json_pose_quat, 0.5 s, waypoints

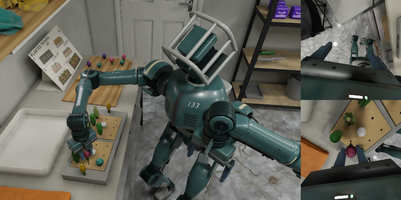R 496 -195 115, 0 0 -100, -100 -4 0, 31. L 319 260 352, 0 0 -100, 0 -100 0, 110. Base. Camera 727 416 960, -54 -53 -66, -71 70 2
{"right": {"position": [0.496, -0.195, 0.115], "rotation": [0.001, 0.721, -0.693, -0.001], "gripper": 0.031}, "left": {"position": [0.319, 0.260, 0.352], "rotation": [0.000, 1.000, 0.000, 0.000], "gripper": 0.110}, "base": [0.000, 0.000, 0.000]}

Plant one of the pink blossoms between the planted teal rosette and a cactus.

{"right": {"position": [0.497, -0.196, 0.097], "rotation": [0.004, 0.721, -0.693, 0.002], "gripper": 0.000}, "left": {"position": [0.320, 0.259, 0.352]}}
